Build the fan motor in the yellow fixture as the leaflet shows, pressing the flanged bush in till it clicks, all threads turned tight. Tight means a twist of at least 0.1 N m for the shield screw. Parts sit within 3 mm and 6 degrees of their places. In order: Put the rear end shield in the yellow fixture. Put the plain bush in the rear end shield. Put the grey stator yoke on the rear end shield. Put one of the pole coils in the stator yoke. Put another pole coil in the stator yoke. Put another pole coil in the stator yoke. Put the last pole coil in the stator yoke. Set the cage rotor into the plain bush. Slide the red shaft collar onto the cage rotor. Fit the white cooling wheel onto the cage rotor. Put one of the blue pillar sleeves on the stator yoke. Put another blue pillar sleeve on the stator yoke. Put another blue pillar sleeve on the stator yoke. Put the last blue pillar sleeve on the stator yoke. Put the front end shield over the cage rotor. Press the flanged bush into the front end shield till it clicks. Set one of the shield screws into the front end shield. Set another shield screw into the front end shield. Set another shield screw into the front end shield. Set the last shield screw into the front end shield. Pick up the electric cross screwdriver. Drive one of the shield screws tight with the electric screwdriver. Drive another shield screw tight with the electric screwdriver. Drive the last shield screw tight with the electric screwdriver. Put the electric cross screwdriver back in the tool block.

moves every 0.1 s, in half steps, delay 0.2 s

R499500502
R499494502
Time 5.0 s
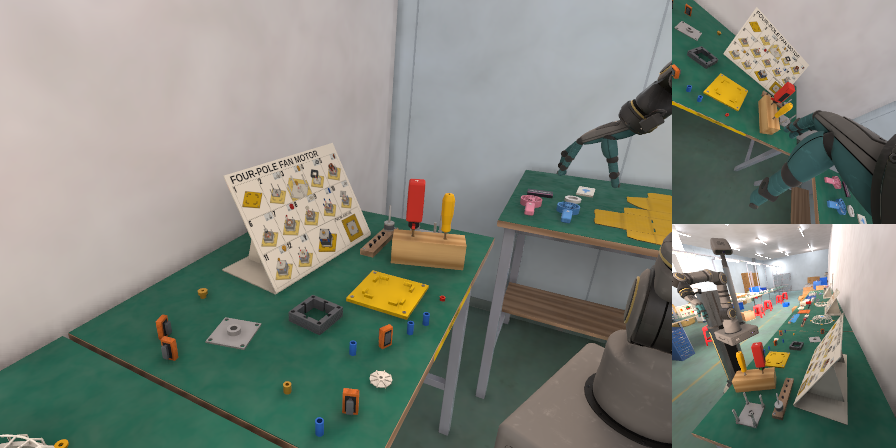C523 R619564458500600500436500577081t513490603i518589604m503590605e605516369

R499480502e500482500
R499462502e500464500
R499446502e500450500
R499442502e500448500
R499442502e500448500
R499450502e500448500
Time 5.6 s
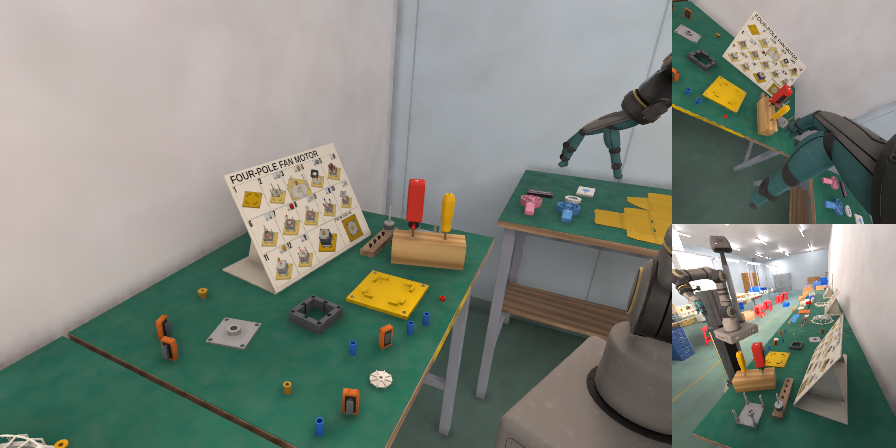C523 R619557458500600500436500577081t513490603i518589604m503590605e605509369

R499466502e500452500
hold
hold
hold
hold
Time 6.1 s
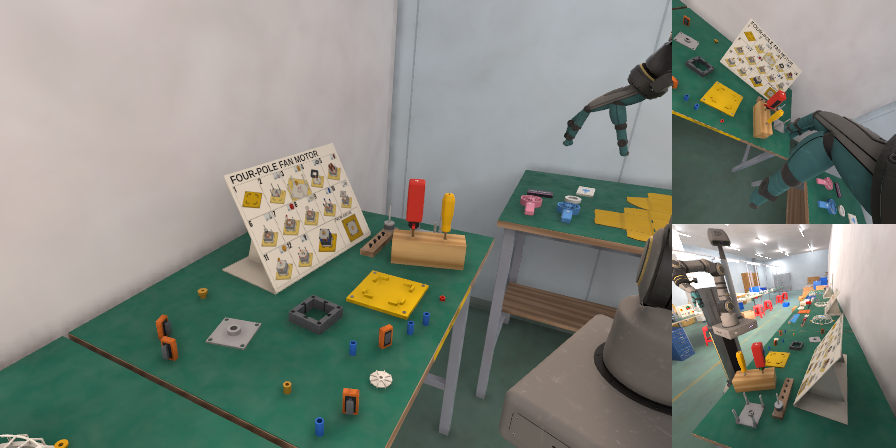C523 R619549458500600500436500577081t513490603i518589604m503590605e605501369

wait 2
Ri499500500m500496500
Ri498500500m500476497
Ri496500500m501455480
Ri496500500m501455466
Rm501472462
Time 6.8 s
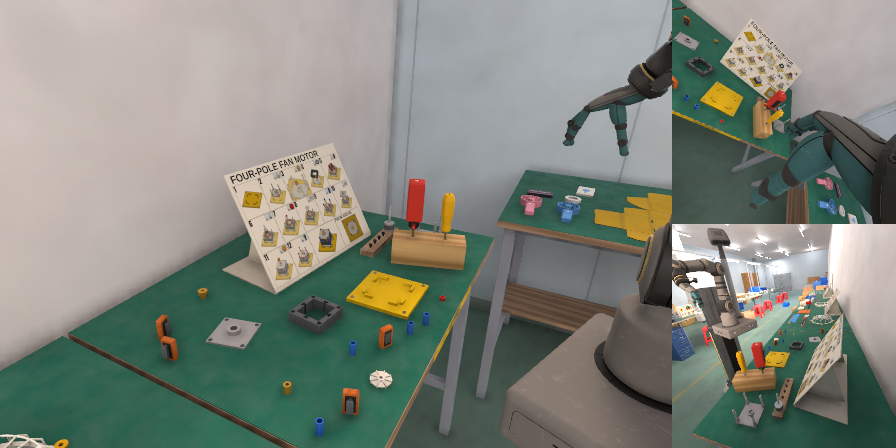C523 R619549458500600500436500577080t513490603i516589604m503575604e605501369

hold
hold
Rm500499496
hold
Rm500500499 B502495505
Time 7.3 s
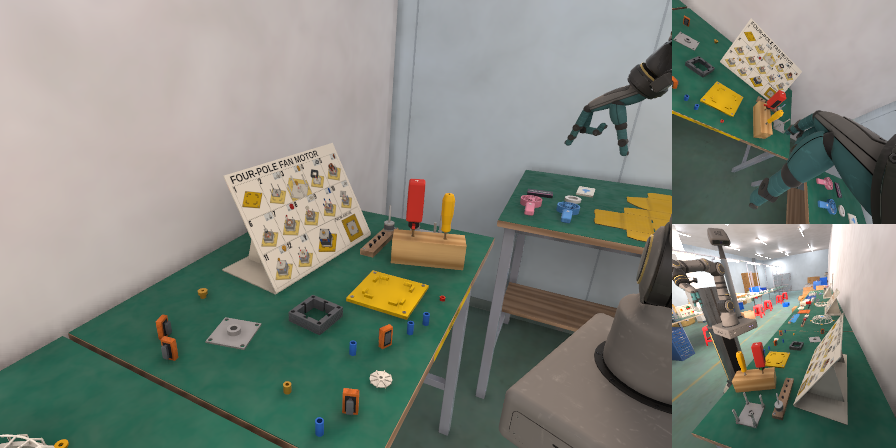C523 R619549458500600500436500577060t513490603i513588604m505537564e605501369

B507485514
R502500505 B513473525
B519462534
B524453542
B528447549
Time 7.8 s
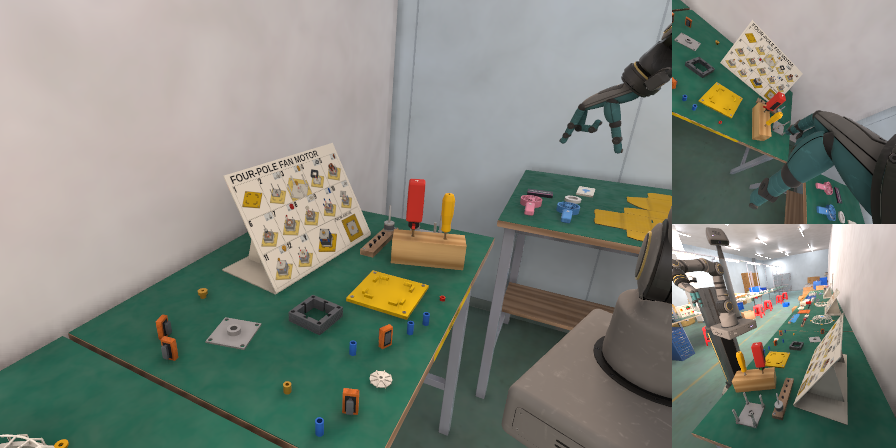C523 R618549465500600500432500574060t513489603i513588604m505537562e609501379

B530443554
B531441555
B530442554
B528446551
B525451546
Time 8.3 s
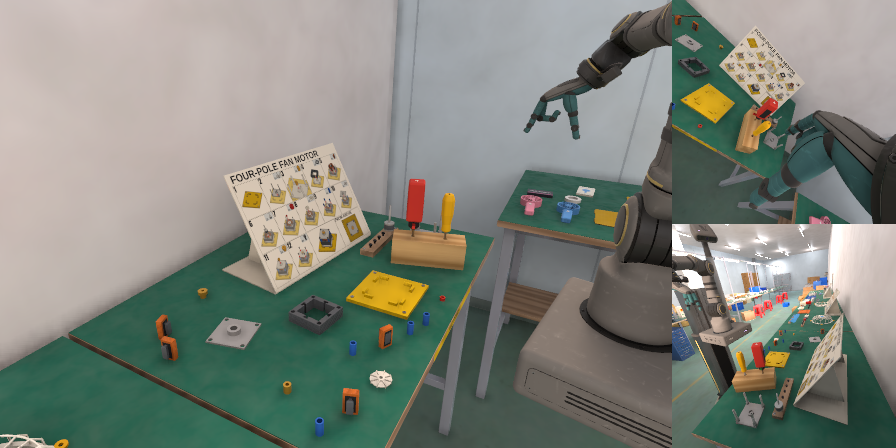C523 R610549494500600500420500560060t513489603i513588604m505537562e617501408

B521459538
B515469529
B509481518
B504492507
hold
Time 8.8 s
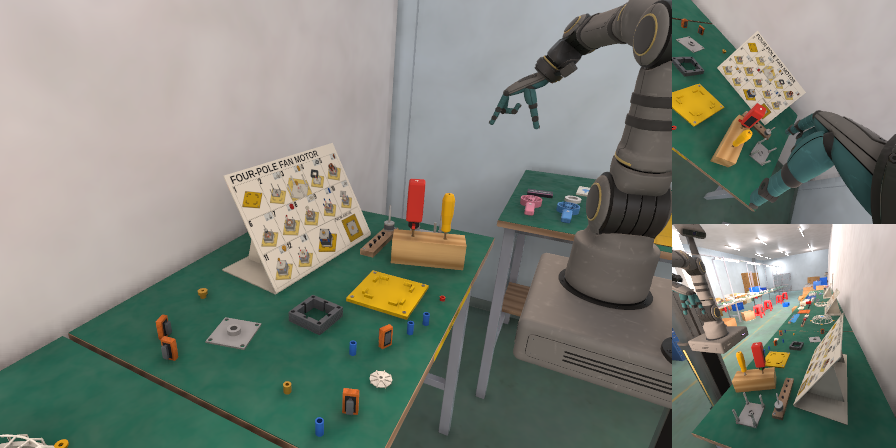C523 R600549515500600500412500548060t513489603i513588604m505537562e619501427

hold
hold
hold
hold
R497502503i500499500
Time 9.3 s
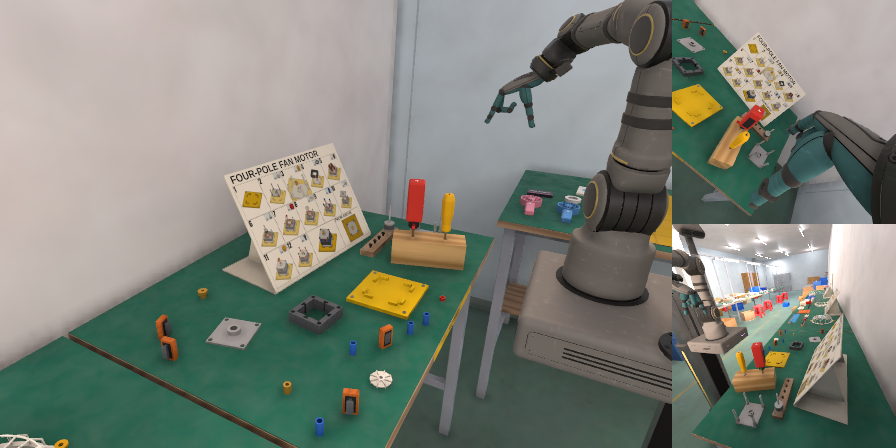C523 R599549515500600500412500548060t513489603i513588604m505537562e619501427

R493516513t500506501i500494501
R487534524t500509499i500489494
R479556538t500512495i500490491
R472574551t500513488i500492488
R468588561t500512488i500493489
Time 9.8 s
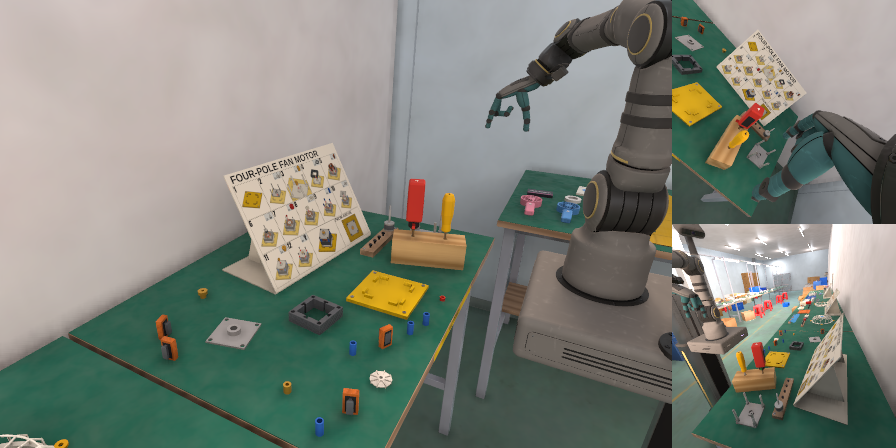C523 R598554518500600500412500548044t513499603i513574602m505537562e619501431

R465598567t500511491i500492494
R464602568t500505500i500495499m500500499
R462602570t500498500i500501499m501500500
R462602570t500502499i500499500
R462602570i500499499m500500501
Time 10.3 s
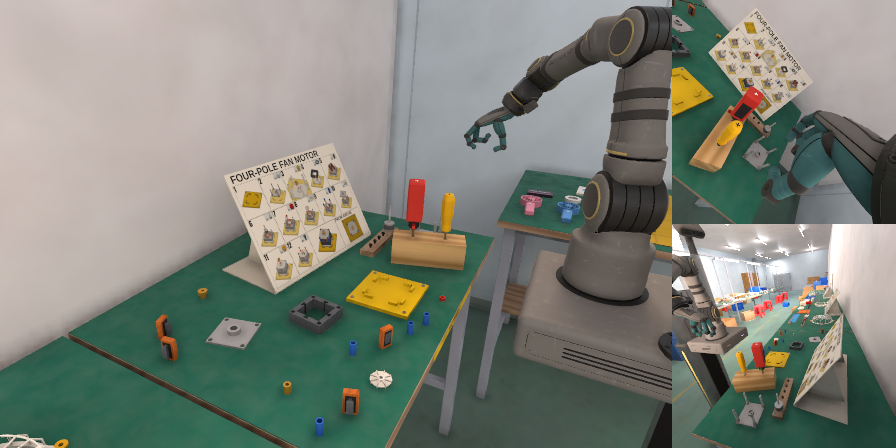C523 R591574532500600499412500548027t513512593i513566593m505537562e621504449

R462604570
R462604570
R462604570
R462602570503498500500
R464600568
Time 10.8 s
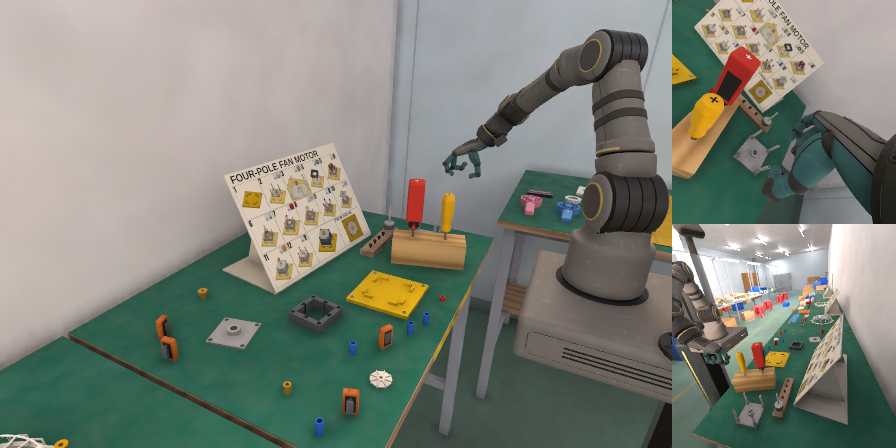C523 R583597547500600499412500548025t513514591i513565592m505537563e621514470

R465596567
R469586560
R473572550
R480556537
R485540527
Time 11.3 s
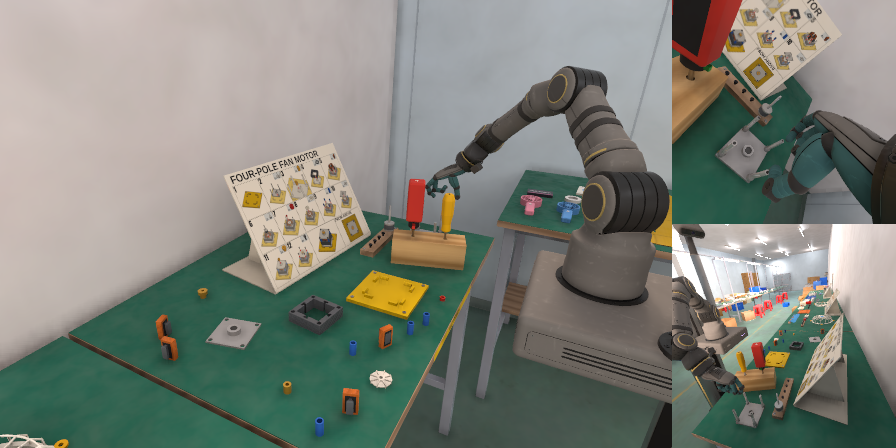C523 R576617561500600499412500547025t513514591i513565592m505537563e617531486

R492522517
hold
R500502503500500500500
hold
hold
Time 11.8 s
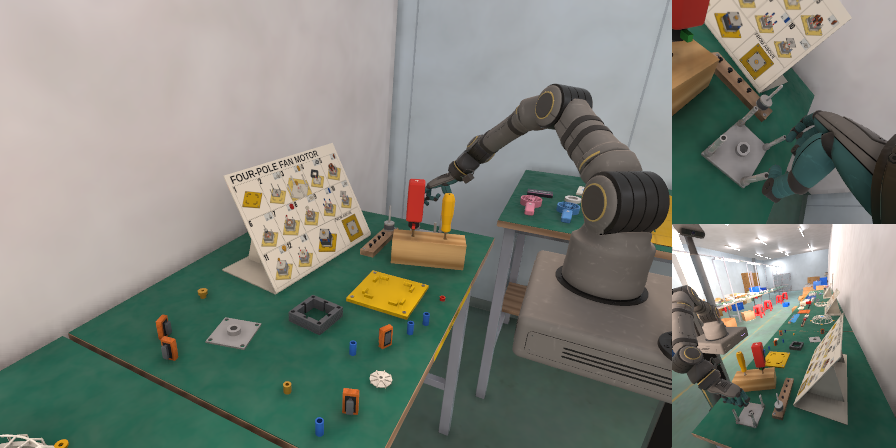C523 R574622565500600500412500547025t513514591i513565592m505537563e616537489

R480500489
R463508478500498500500
R459538473500496500500
R472572480
R486594489
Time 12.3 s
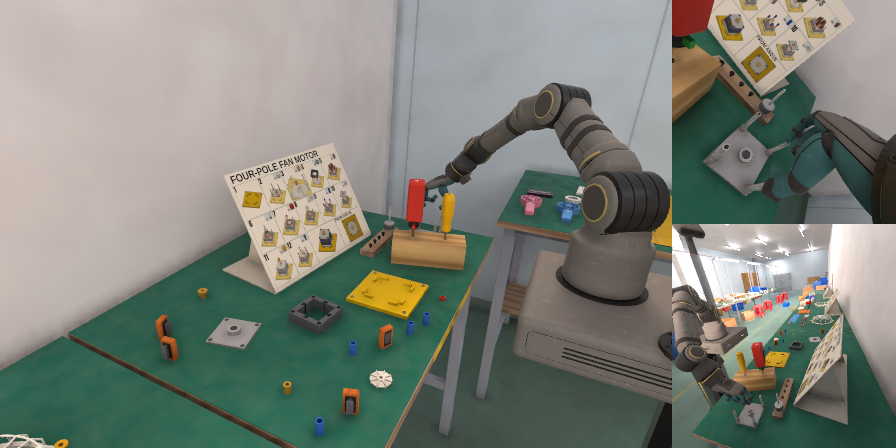C523 R569624562500600500411500546025t513514591i513565592m505537563e614537489

R494596497
R499580499
R500560500
R500534500
hold
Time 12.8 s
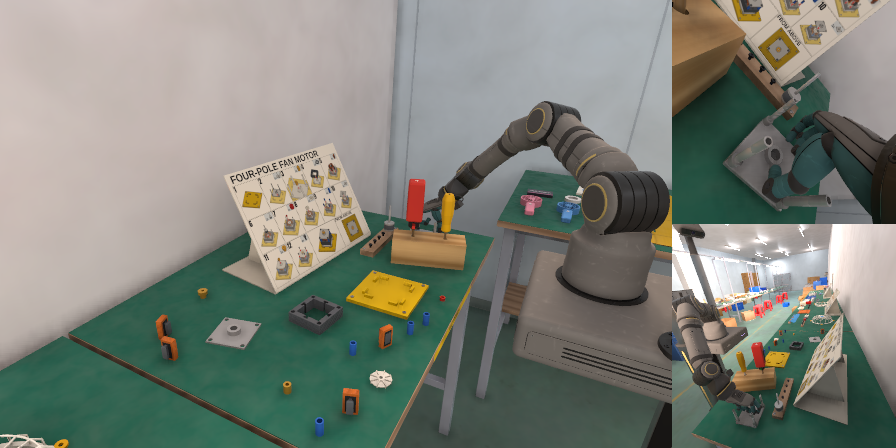C523 R568643561500600500411500545025t513514591i513565592m505537563e614548493

Rt501500500
Rt500499500i500499500
Rt500503499i500496499m500500499
Rt501510498i502489497m500500497
Rt502518495i503483494
R499502499t502520494i503482493m500500497
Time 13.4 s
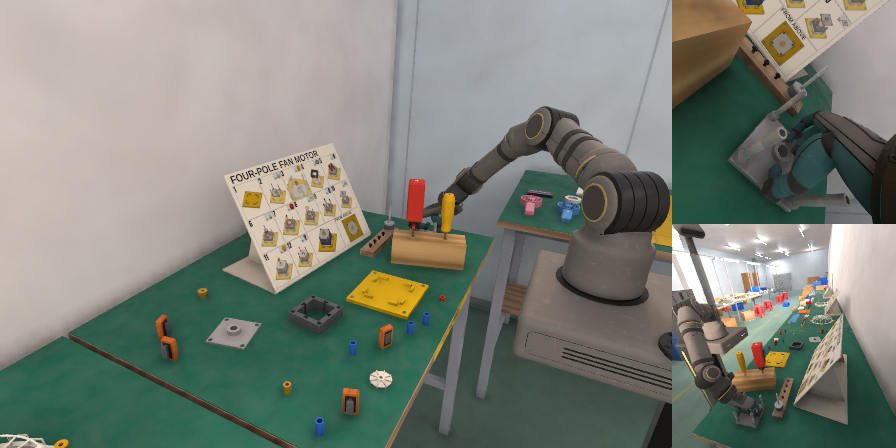C523 R568644561500600500411500545020t513517590i514561590m505537562e614549494

Rt502517494i503486494m500500497
Rt502517494i503485494
Rt502517493i503484493m500500497
Rt501518492i500482491
Rt501518491i497481490m500500498
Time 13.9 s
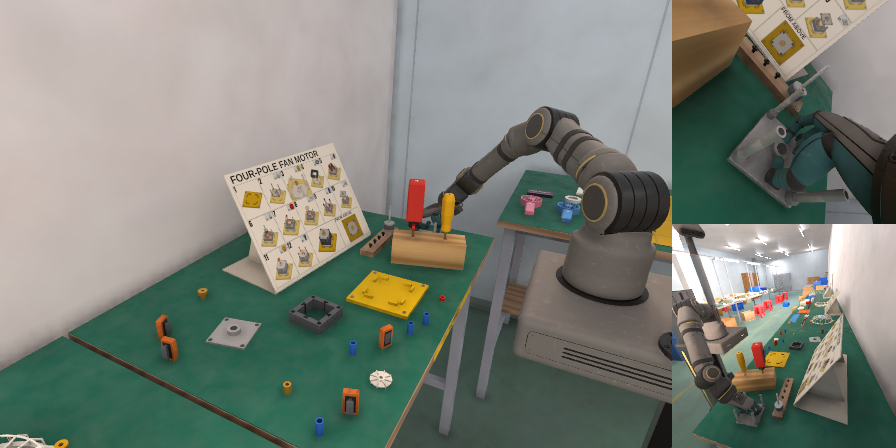C523 R568644561500600500411500545010t515524590i521555590m505537557e614549494

Rt503518491m500500498
hold
Rt507519490i502481488m500500498
R500500500
R500482500
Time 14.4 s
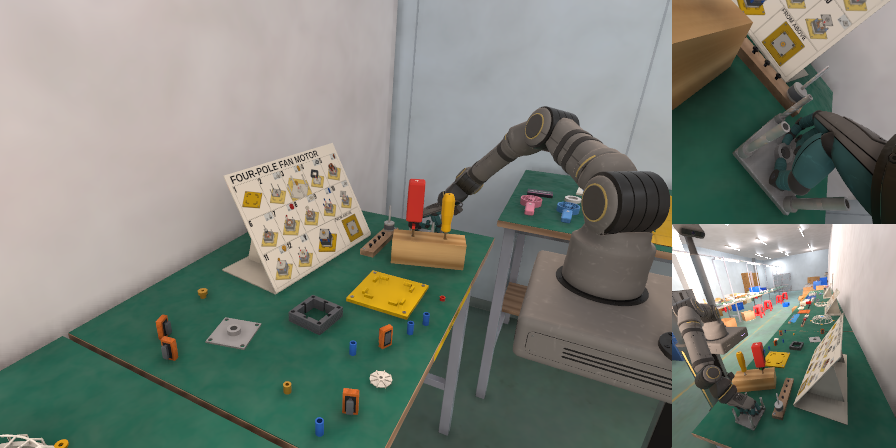C523 R567644561500600500411500545009t511525590i516555591m505537554e614549494

R497454500
R491420497
R484394496
R470382490500498500500
R453380485
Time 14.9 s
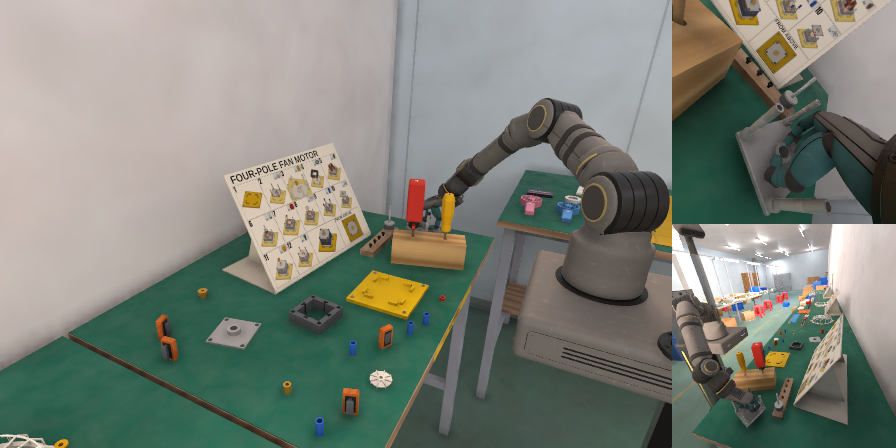C523 R566633560500600500411500545009t517524591i515554591m505537553e614542491

R431390476
R412406469
R394428465499498501500t500519489m500501499
R382450460
R375470455
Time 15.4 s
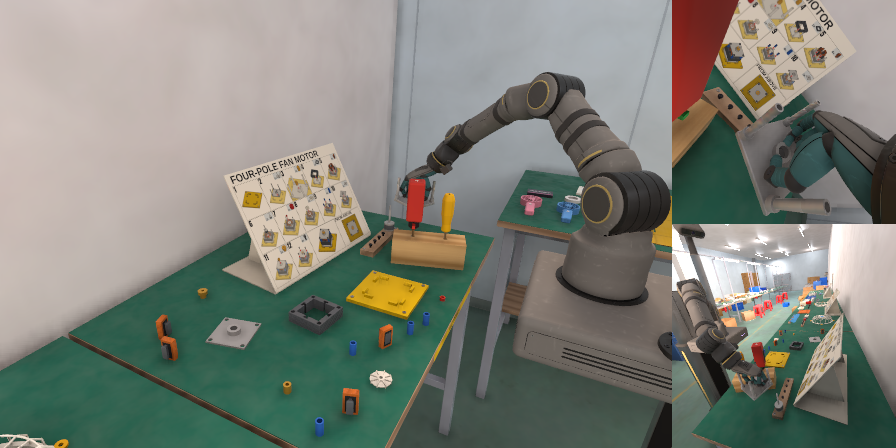C523 R551611555500600500410500544009t517524591i515554591m505537553e606530483

R374486451500498500500
R377494443
R385498431500498500500
R402498411
R424498394501498501500
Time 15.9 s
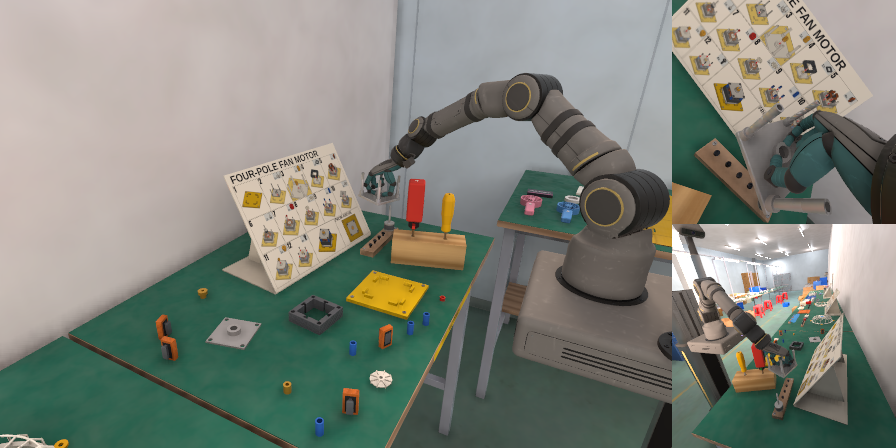C523 R524607544500600499410500543009t517524591i515554591m505538552e592531477

R454496379t499519489
R485496370499498501500
R513496367499498501500
R535498371
R547504372
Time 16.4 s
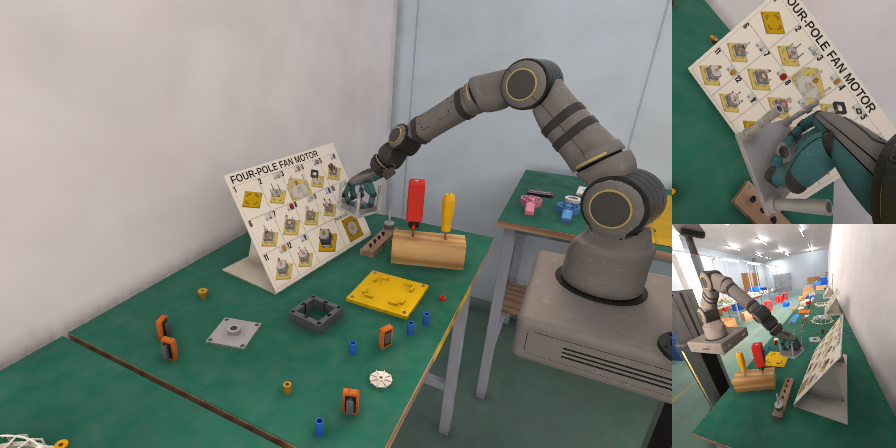C523 R515607518499600500409499542009t516524591i515554591m505538552e590520465

R554510377499498499500
R557524379499496499500
R556538387
R550562398
R541580416
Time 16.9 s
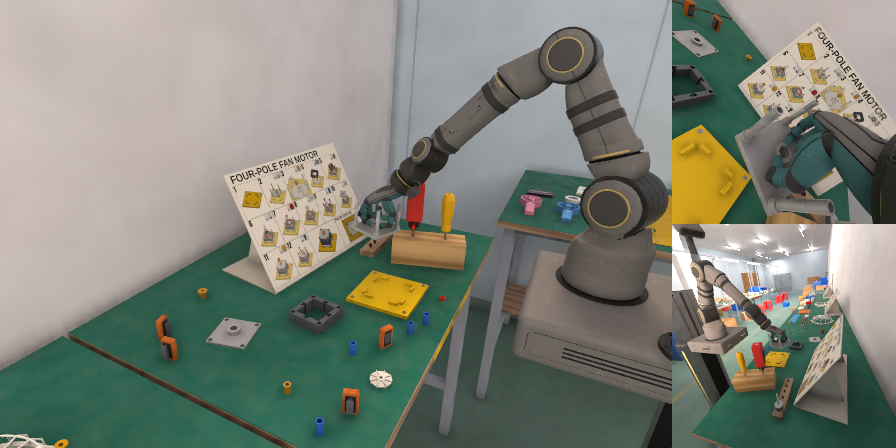C523 R526611491498600500409499540009t516524591i515554591m505538552e601510457

R528588440t499519489i504481487
R515584465497498500500
R507570484
R503554494
R501532499
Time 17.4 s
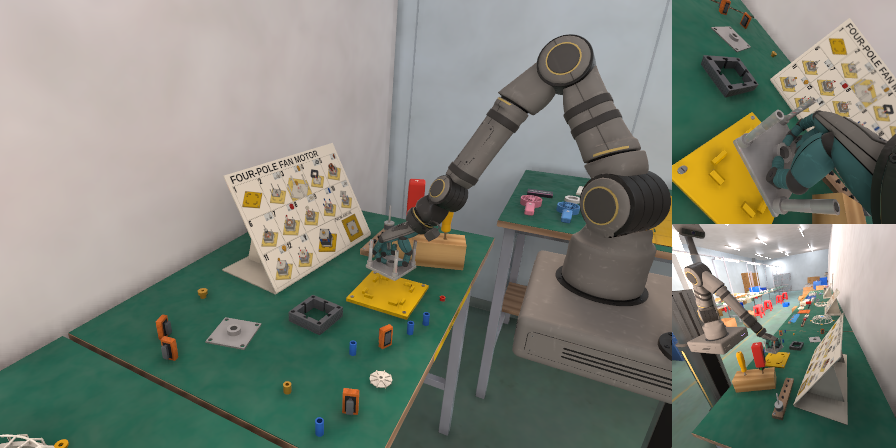C523 R532628479499600499408499540009t514524591i516555591m505538552e602517469

hold
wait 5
R500498503
hold
hold
R499500504500490500500
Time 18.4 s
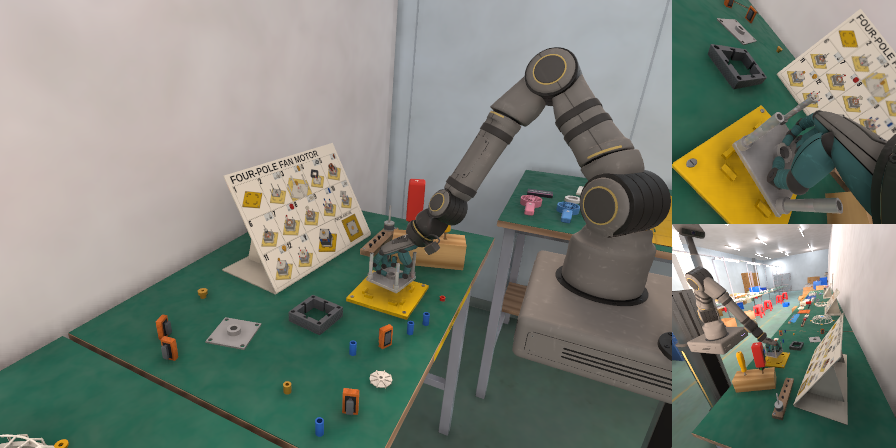C523 R532633479499600499408499539009t514524591i516555591m505538552e601520472

R496504507499478499500
R494508509497470497500
R494510509497472497500
R497514506499480499500
R500518503
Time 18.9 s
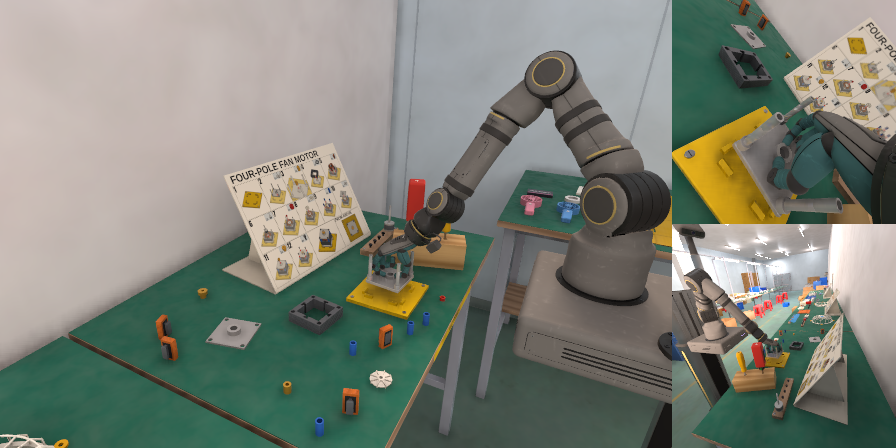C523 R531634480500600498403501526009t514524591i516555591m505538552e602523476

R500514500
R500508500t502518490
hold
hold
hold
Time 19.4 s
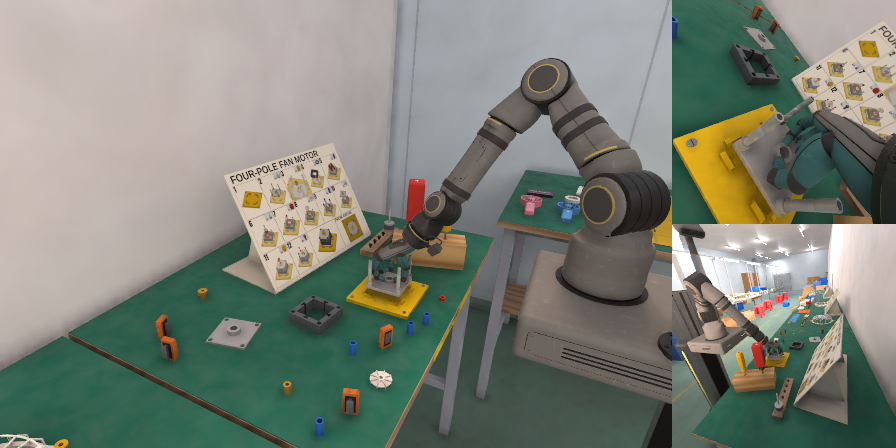C523 R531637480501600497402501522009t514524591i516554591m505538552e602526478

R501502501
R500508500499500499500
R500512500
R500512500
R500510500
R499508501
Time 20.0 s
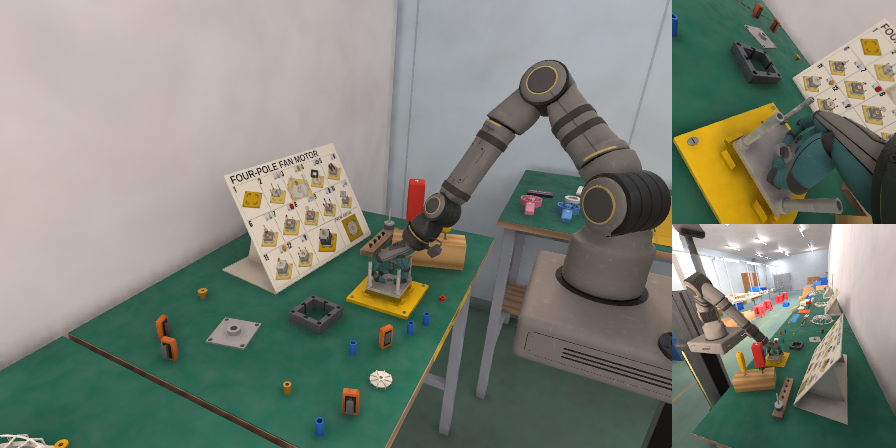C523 R531638480501600497402502522009t514524591i516554591m505538552e601527479

R499508501
R500508500
R500508500
R501508501
hold
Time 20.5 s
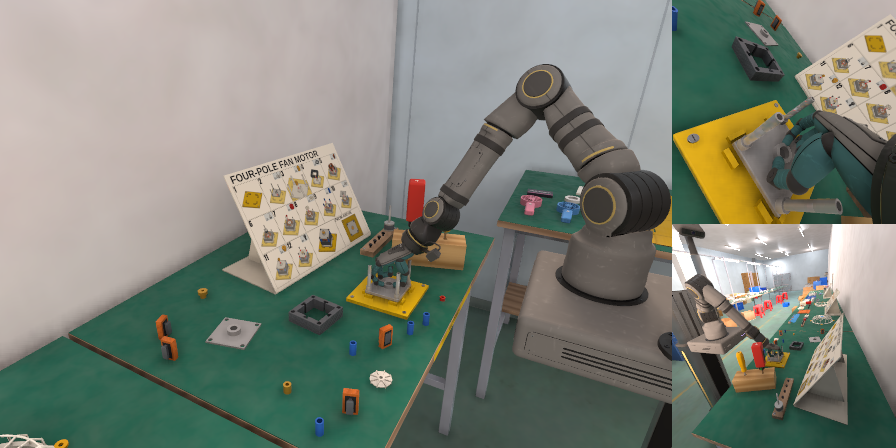C523 R531640480501600497402502521009t514524591i516554591m505538552e601529480

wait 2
R500502500t501510496i501489494
Rt500499500i500499500
Ri500501500
Rt500498500i500502500
Rt500498500i500503500
Rt500497500i500503500
Rt499492501i499508501m500499504
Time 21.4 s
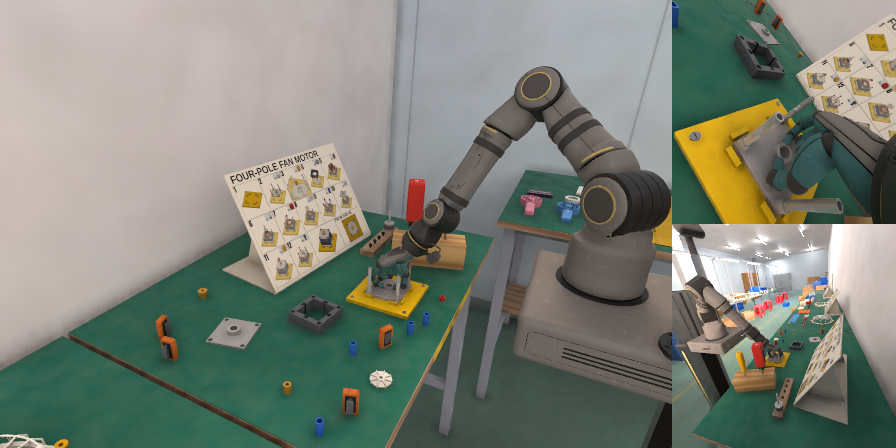C523 R531641480501600497402502522012t514522590i516556591m505538552e600529481

Rt499492501i498508501m500498506
Rt500493501i498508501m500499507
Rt500495500i497506501m500500505
Rm500500504
Rt500502499i499499500
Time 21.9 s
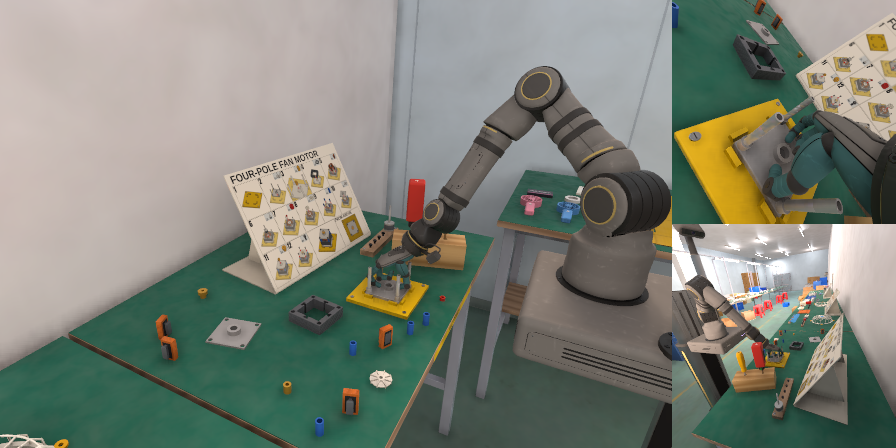C523 R531641480501600497402502522024t513514591i514564591m505536559e601529481

Rt501508499i501493499m500501500
Rt501514497i502487497m500500498
Rt501516496i502485495m500500497
Rt500496501i499505502m500500502
R501490501i499509503
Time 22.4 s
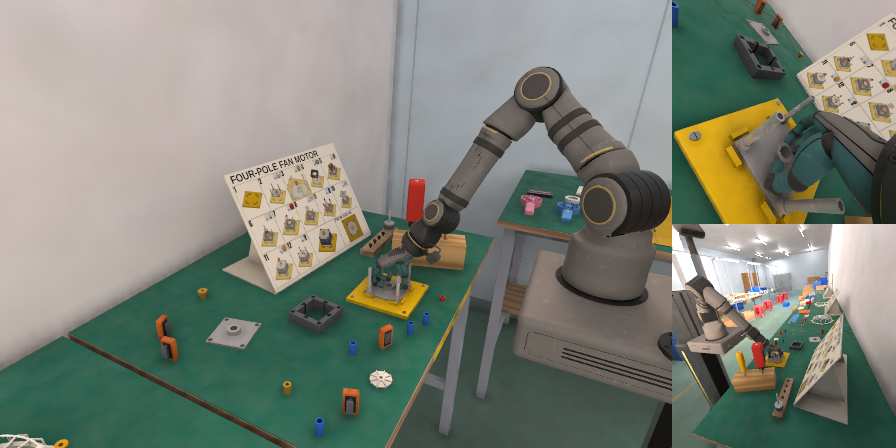C523 R531642480501600497402502522010t514523589i515555589m505536560e600530481

R500474500t500491502i499510503
R500452500t500496500i499506501
R500430500t500499500i500501500
R499422501i500498500
R499422501
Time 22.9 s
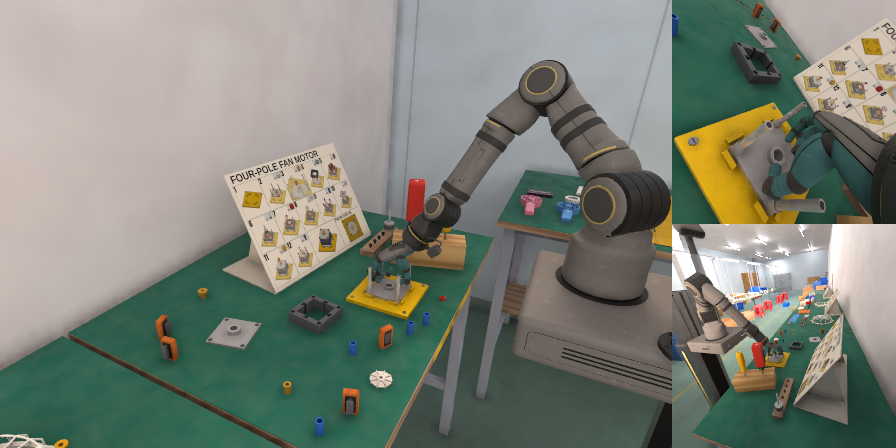C523 R531635480501600497402502522023t514515590i513565592m505537562e602524477

R499434501
R500448503
R500466500
hold
R500494500
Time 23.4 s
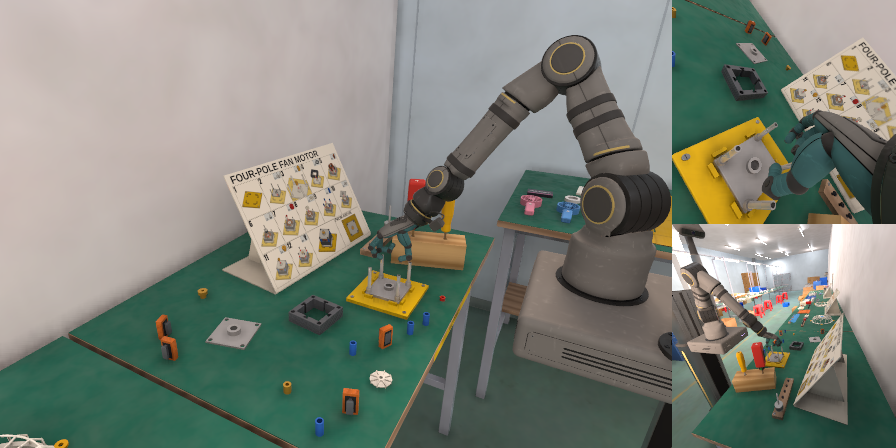C523 R531621480501600497402502522022t514516591i514563592m505537563e606514467

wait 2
Rt500500501i500501501
Rt500496507i500507508m500500510
Rt501487512i501516512m499510527
Rt501479511i503522510m499535539
Rt501479506i505518504m500546532
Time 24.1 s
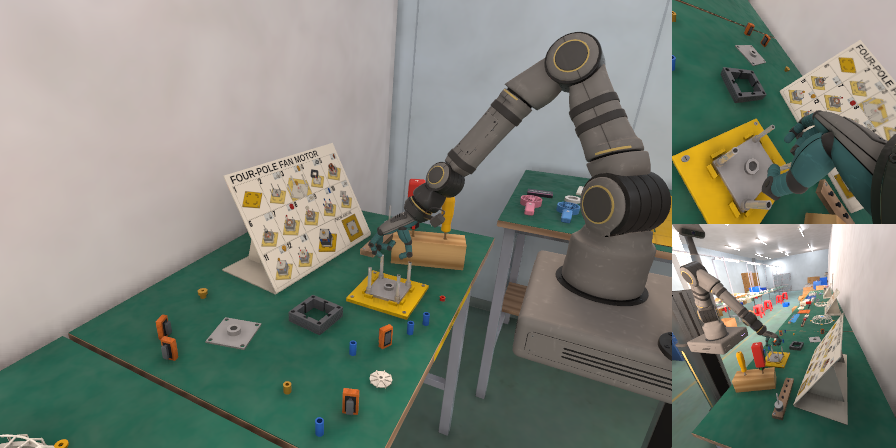C523 R531620480501600497402502522030t514511597i513571600m505537574e606514466

Rt499486502i505509501m501542516
Rt498494500i504503500m501525503
Rt498497499i502501500
Rt499499500
R496490496t500506501i500496501m500494500
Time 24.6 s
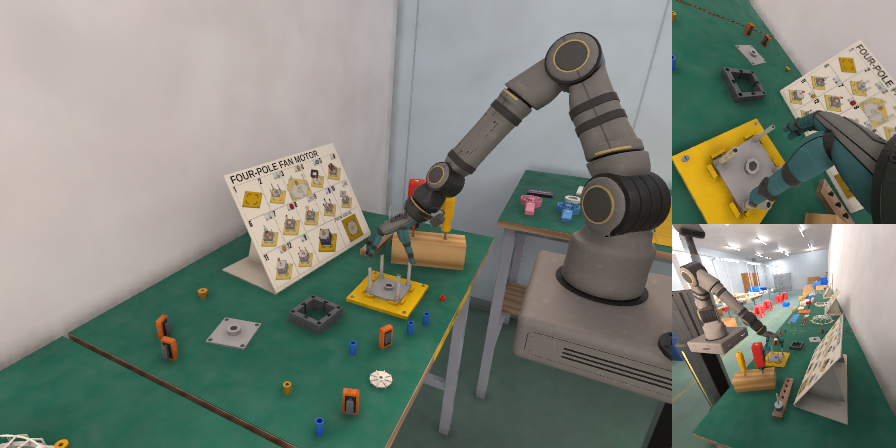C523 R531620480501600497402502522081t513490604i520588605m505588606e606514466

R489474486t500512501i500490501m500488500
R476464465500498500500t500516501i500488500
R459464437500496500500t500513500m501489500
R442474414500492500500t500512500i501493499m501488500
R430484397500492500500t500513500i500490500m500488500
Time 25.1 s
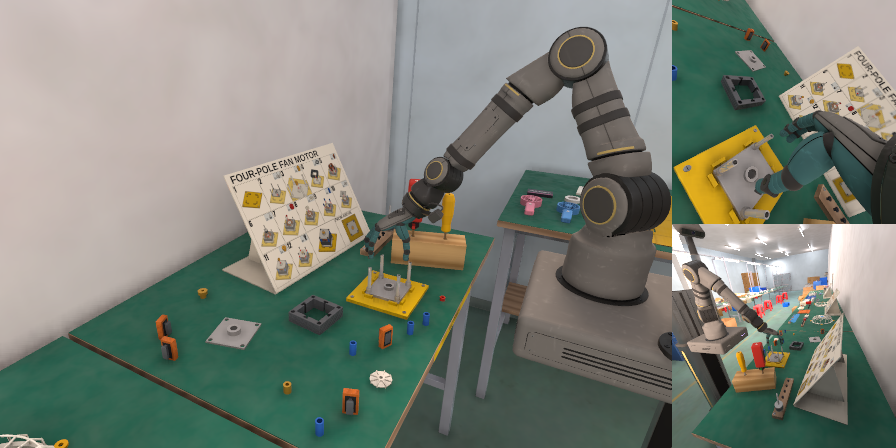C523 R527616475501600497402502521059t513505605i520575605m505576605e604511460

R426492390501490501500t500507500i500487500m500488500
R423496387501490501500t500504500i500488500m500495500
R424498386501488501500t500503500i500495500m500495500
R424498386501488501500i500497500
R424498386501488501500t500504500
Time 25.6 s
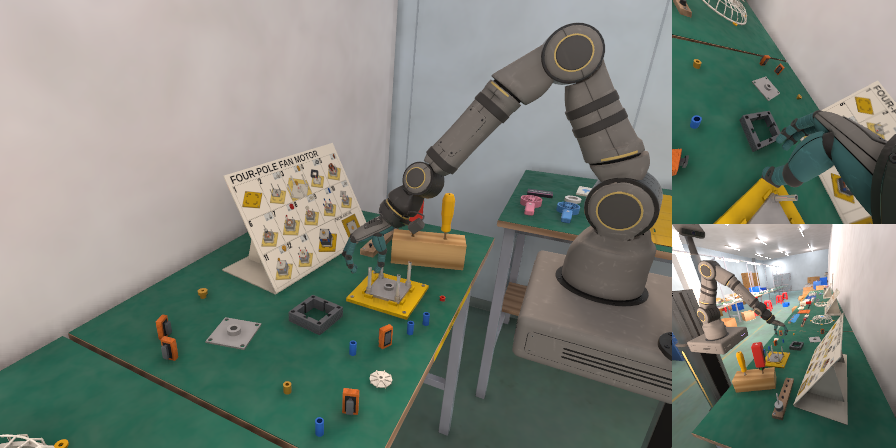C523 R511614452501600498401502514034t513515605i520561605m506562606e591510444

R423498384501488501500t500506499i500495499m500496499
R423500384501488501500t500501500i500499500m500499500
R424502386501488501500t499500500
R427512389501490501500t500499500e458548408
R431528393501490501500m500501500
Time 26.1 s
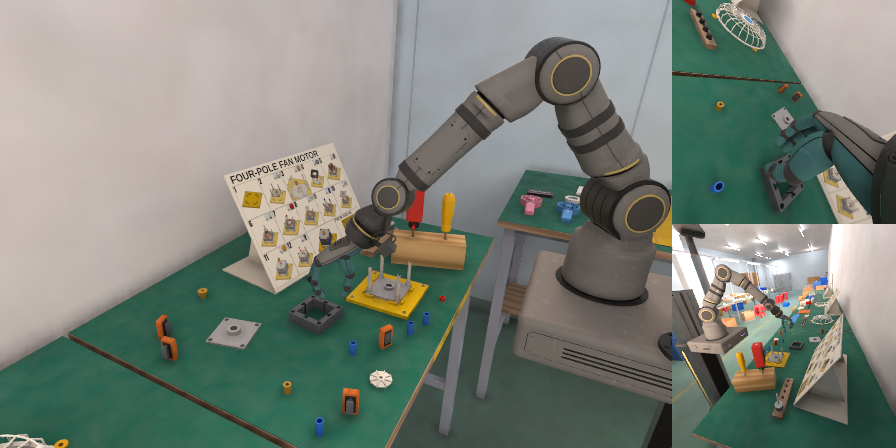C523 R494614427501600498400501505027t513519604i520559605m505559605e580516425

R441546408501492501500
R457562432501492501500
R473566459500494503500
R486562480
R493544493
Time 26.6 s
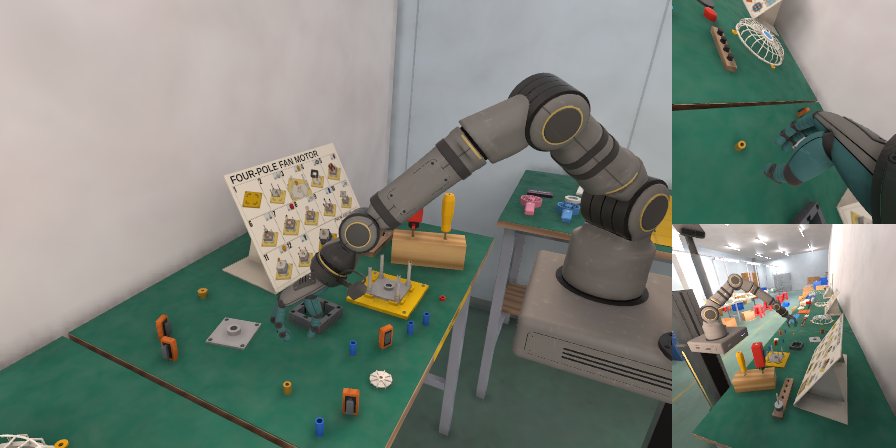C523 R482624409501600500400501499028t513519604i520559605m505560605e570529412

R499524499
hold
hold
hold
hold
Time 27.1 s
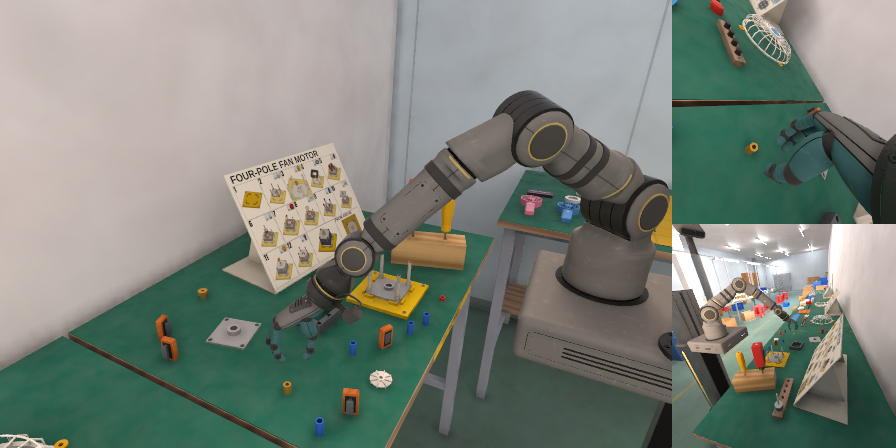C523 R482630407500600500400500498028t513519604i520559605m505560605e568532412

R494512492500498500500
R489526480
R486542472
R487548473
R491546483
R496538493
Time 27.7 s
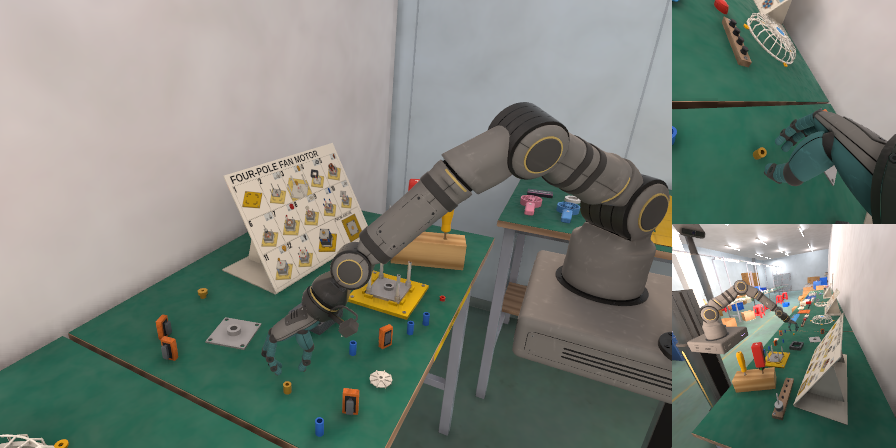C523 R479636403501600500400501497028t513519604i520559605m505560605e565538409

R499524499
hold
hold
hold
Rt500502500i500497500m500497500
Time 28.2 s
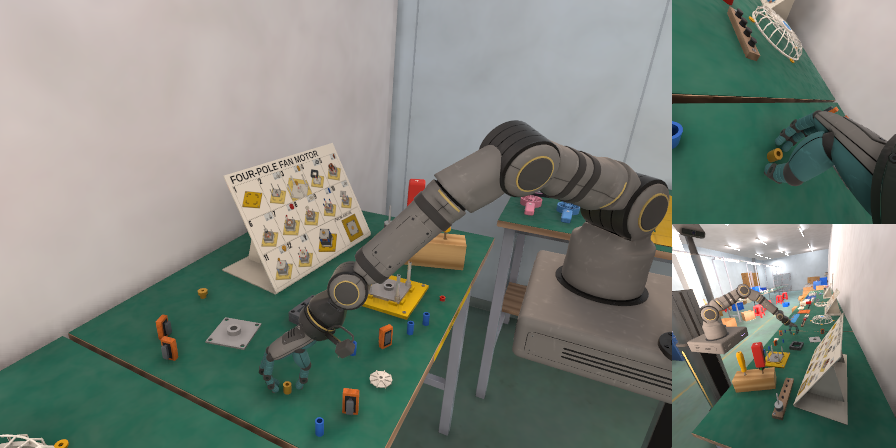C523 R479641402500600500400500497028t513519604i520559605m505560605e564542409

Rt500508500i500492500m500491500
Rt500503500i500497500m500498500
Rt500506499i500498499m500497499
Rt500502500i500496500m500496500
Rt500503500m500495500
Rm500495500
Rt500503501i500497500
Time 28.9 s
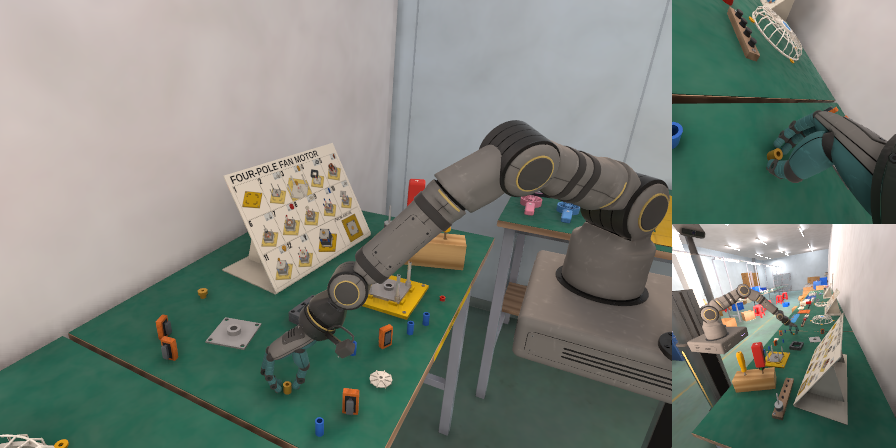C523 R479641402500600500400500497014t513526604i520553605m506553605e564542409

Rt500503500
Ri500497499m500498499
Rt500506498i499496499m500497499
Rt500506497i499495498
Rt501508498i499494499m500496499
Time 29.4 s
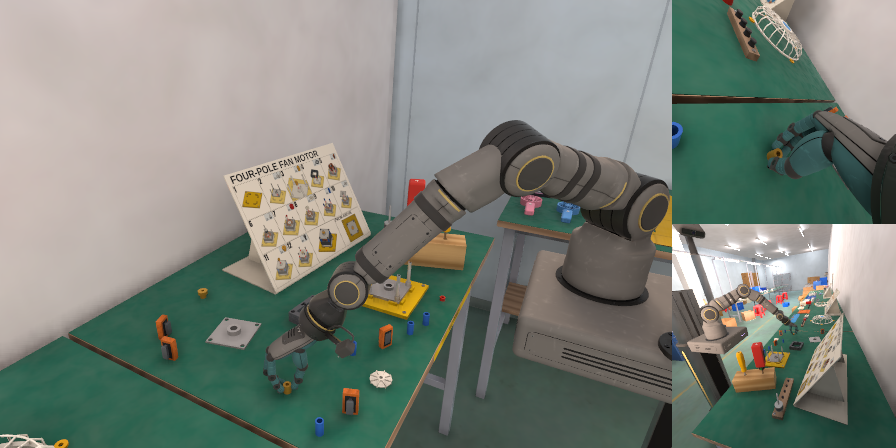C523 R479641402500600500400500497009t513528605i520549605m506548605e564542409

R500500503t501507498i499494498
R500502503
hold
Ri499496499
Rt501506498m499499499
